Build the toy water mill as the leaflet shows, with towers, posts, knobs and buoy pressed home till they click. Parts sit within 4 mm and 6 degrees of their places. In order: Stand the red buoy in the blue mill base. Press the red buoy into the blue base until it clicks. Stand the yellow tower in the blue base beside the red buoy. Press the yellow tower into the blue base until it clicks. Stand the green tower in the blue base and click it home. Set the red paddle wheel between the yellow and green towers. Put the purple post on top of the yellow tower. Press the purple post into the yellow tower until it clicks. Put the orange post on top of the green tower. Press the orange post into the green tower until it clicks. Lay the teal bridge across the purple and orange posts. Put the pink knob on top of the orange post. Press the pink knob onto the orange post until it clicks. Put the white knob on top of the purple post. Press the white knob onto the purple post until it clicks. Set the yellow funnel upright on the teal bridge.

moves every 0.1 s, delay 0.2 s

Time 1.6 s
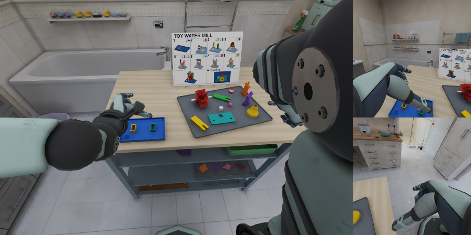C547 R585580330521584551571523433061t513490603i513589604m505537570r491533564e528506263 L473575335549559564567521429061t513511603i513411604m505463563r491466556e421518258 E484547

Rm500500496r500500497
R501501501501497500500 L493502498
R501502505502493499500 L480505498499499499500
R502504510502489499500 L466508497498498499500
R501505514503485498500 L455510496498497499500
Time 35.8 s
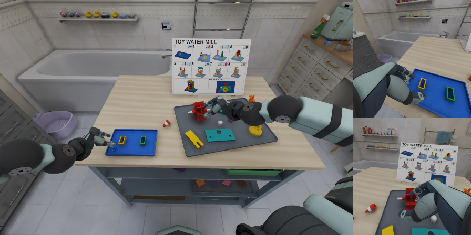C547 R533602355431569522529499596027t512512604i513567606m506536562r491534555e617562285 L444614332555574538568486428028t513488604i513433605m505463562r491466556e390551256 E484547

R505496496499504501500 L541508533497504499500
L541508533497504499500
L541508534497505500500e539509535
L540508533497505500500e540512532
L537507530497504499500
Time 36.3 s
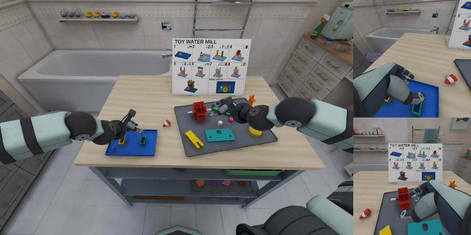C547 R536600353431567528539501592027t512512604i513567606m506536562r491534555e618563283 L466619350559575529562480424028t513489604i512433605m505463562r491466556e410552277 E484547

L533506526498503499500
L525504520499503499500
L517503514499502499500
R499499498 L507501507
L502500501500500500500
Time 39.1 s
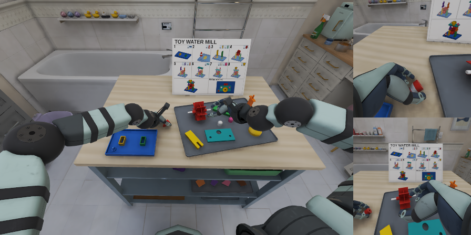C547 R536600353431567528539501592027t512512604i513567606m506536562r491534555e617562284 L489633368563575520555475420026t513488604i513435605m505463562r491466556e431563290 E484547

Lt500496500i500506500
Lt500496500i500506500
Lt500496500i500506500
Lt500496500i500506500
Lt500496500i500506500
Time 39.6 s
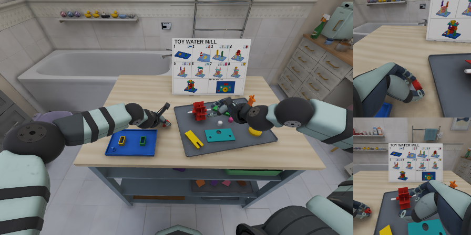C547 R536600353431567528539501592027t512512604i513567606m506536562r491534555e617562283 L489633367563575519555475420016t513482605i513443606m505463562r491466556e431563290 E484547

Lt499500500i500502500
L499497499t500495499i500506498r500500499
L499488499t500491498i501510497m500500497r500500498
L499478500501501500500t501487497i501512496
L496477503504505502500r500500498
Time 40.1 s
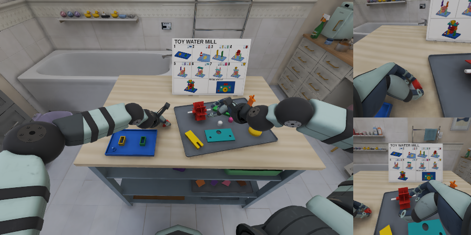C547 R536600353431567528539501592027t512512604i513567606m506536562r491534555e617562283 L489632367563575519555474420012t513480605i513447606m505463562r491466555e431562290 E484547

L493484506508508503500t501486497i502512496m500500497r500500498
L490492509510511503500t501487497r500500498
L489498511511512503500m500500497r500500498
L489501511511513503500
L490501510511513503500m500500497r500500498
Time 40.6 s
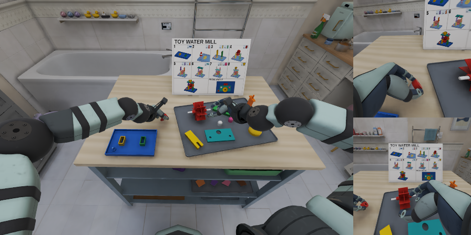C547 R536600353431567528539501592027t512512604i513567606m506536562r491534555e617562284 L486624371562576519545486412011t512479605i513448605m505463558r491466552e427559288 E484547

L491500509510511503500
L492500508509509503500m500500498r500499498
L494500505507507502500m500500498r500499498
L496500503505506501500e496509500
hold
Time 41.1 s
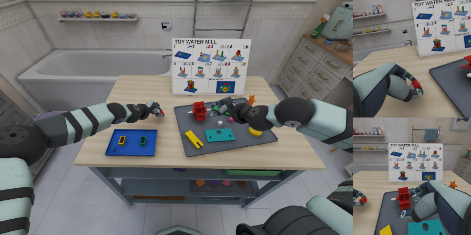C547 R536600353431567528539501592027t512512604i513567606m506536562r491534555e617562283 L482625376561576520526505404011t512479605i513448605m506463554r491466549e423563287 E484547

L498499500m500499499r500499498
hold
hold
hold
hold
L500499498
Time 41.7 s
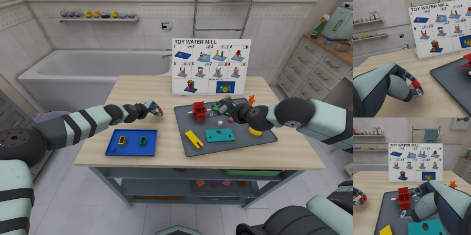C547 R536600353431567528539501592027t512512604i513567606m506536562r491534555e617563283 L481625377562576520523507403012t512479605i513448605m506462553r491464547e422564287 E484547

hold
L500499498
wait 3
L500503499500500501500
L500507500
L500509500500499502500
L499509500
L499508499500499502500
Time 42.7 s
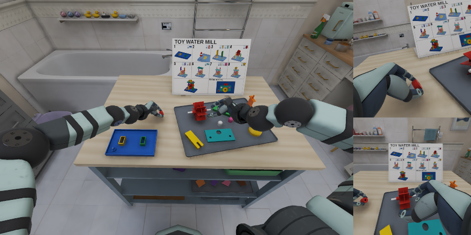C547 R536600353431567528539501592027t512512604i513567606m506536562r491534555e617563283 L482628377560577520523508403012t512479605i513448605m506462553r491464547e423565288 E484547

L499508499
L500508500500500501500
L500508500500499501500
L500505499500499501500
hold
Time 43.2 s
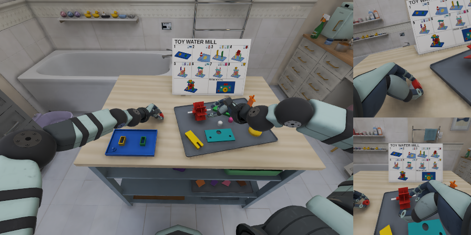C547 R536600353431567528539501592027t512512604i513567606m506536562r491534555e617563283 L482633378558579521524508403012t512479605i513448605m506462553r491464547e425568289 E484547

hold
Lt500494499i501506499
Lt500501500i500501500
Li500499500
Lt500501500
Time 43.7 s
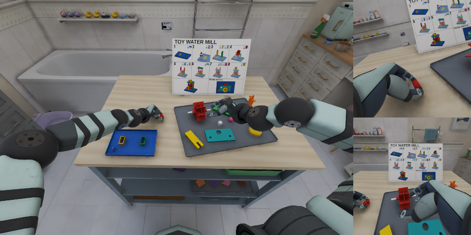C547 R536600353431567528539501592027t512512604i513567606m506536562r491534555e617563284 L482633378558579521524508403013t513480605i513447606m506462553r491464547e425568289 E484547

Lt500501500i500499500
hold
Lt500505500i500495500
Lt500507500i500489499m500500502r500501504
Lt500508500i500488500m500502506r500501505
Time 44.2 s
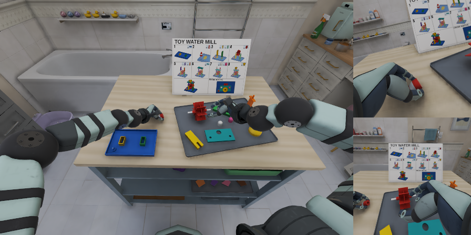C547 R536600353431567528539501592027t512512604i513567606m506536562r491534555e617563283 L482633378558579521524508403016t513482605i513444606m506462553r491464547e425568289 E484547

Lt500505500i500492500m500501507r500500506
Lt500501500i500497500r500501505
Lm500500504r500501504
Lm500500503
hold
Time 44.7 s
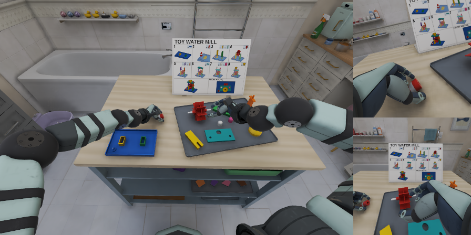C547 R536600353431567528539501592027t512512604i513567606m506536562r491534555e617563283 L482633378558579521524508403027t513488605i513434605m506463560r491466555e425568289 E484547

L497493498
L492483496
L488473495
L487469494
L488471494
L490476495
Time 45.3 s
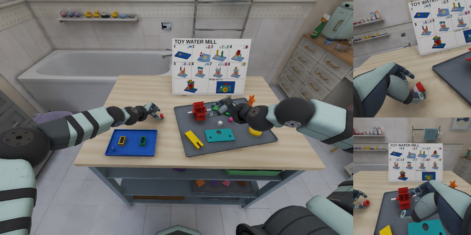C547 R536600353431567528539501592027t512512604i513567606m506536562r491534555e617563283 L478626377558579521524508403027t513488605i513434605m506463562r491466555e421561286 E484547

L493485497
L497493498
hold
hold
hold
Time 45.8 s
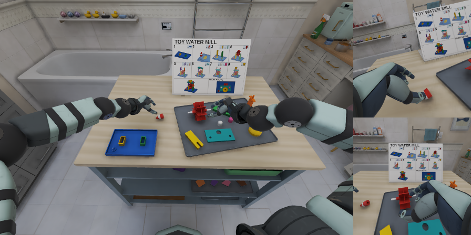C547 R536600353431567528539501592027t512512604i513567606m506536562r491534555e617563283 L475617376558579521524508403027t513488605i513434605m506463562r491466555e419557284 E484547

L498488496
L498475492
L497463489e493481490
L497456486e492478487
L495451485
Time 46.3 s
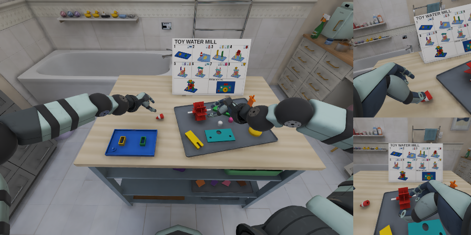C547 R536600353431567528539501592027t512512604i513567606m506536562r491534555e617563283 L474609373558579521524508403027t513488605i513434605m506463562r491466555e417551281 E484547

L496450485500501500500
L496449485
L496449485
L496449485
L495448485
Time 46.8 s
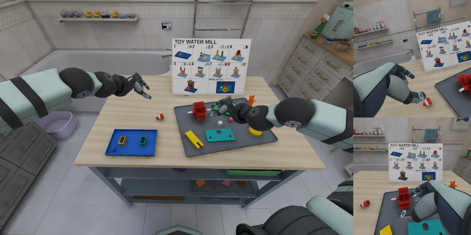C547 R536600353431567528539501592027t512512604i513567606m506536562r491534555e617563283 L473583366558579521524508403027t513488605i513434605m506463562r491466555e414537272 E484547

L495449485
L495450485
L496454486
L496460488
L497470490e505492494
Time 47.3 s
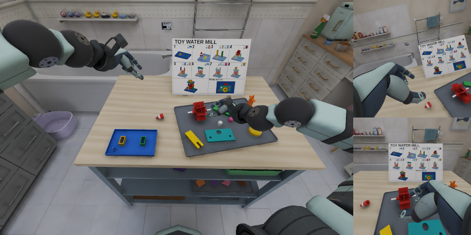C547 R536600353431567528539501592027t512512604i513567606m506536562r491534555e617563284 L471557359558579521524508403027t513488605i513434605m506463562r491466555e415525262 E484547

L498478493
L499489496
L499496498
hold
hold
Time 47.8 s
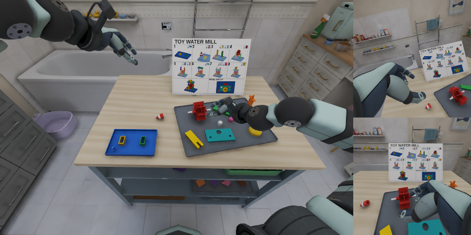C547 R536600353431567528539501592027t512512604i513567606m506536562r491534555e617562284 L470547356558579521524508403027t513488605i513434605m506463562r491466555e417522259 E484547

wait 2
B501494495
B503483486
B505470476
B507459467
B508450460
B508444456
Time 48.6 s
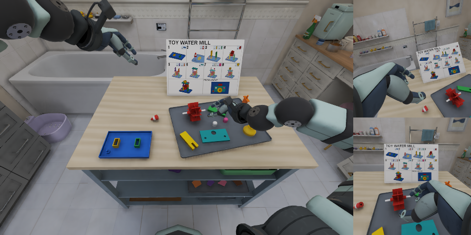C547 R537600353432568528539501592027t512512604i513567606m506536562r491534555e623563284 L470547357559578521524508403027t513488605i513434605m506463562r491466555e422522263 E484547

B509441453
B509441453
B508444455
B507450459
B506457465
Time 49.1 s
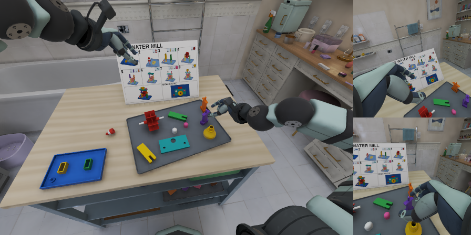C547 R536600353431567528539501592027t512512604i513567606m506536562r491534555e621563283 L470547356558579521524508403027t513488605i513434605m506463562r491466555e420522262 E484547

B505467473
B504479483
hold
hold
hold
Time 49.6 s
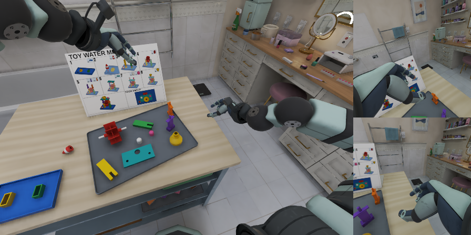C547 R535600353431567528538502592027t512512604i513567606m506536562r491534555e615562283 L469547356558579521524508403027t513488605i513434605m506463562r491466555e414522258 E484547

hold
hold
hold
hold
hold
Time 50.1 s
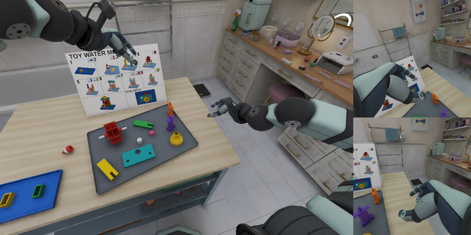C547 R536600353431567528539501592027t512512604i513567606m506536562r491534555e618563284 L470547356558579521523508403027t513488605i513434605m506463562r491466555e417522260 E484547

hold
L499499498 E509500
E532501
E563502
E589503
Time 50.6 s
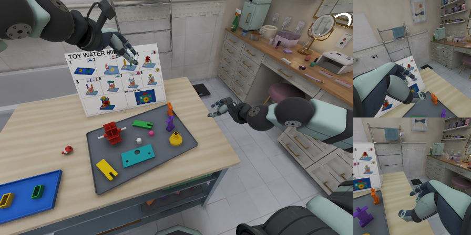C547 R538600352432567529540501592027t512512604i513567606m506536562r491534555e618562282 L472547357558579520522508403027t513488605i513434605m506463562r491466555e418522261 E485547

E597503
E582503
hold
hold
hold
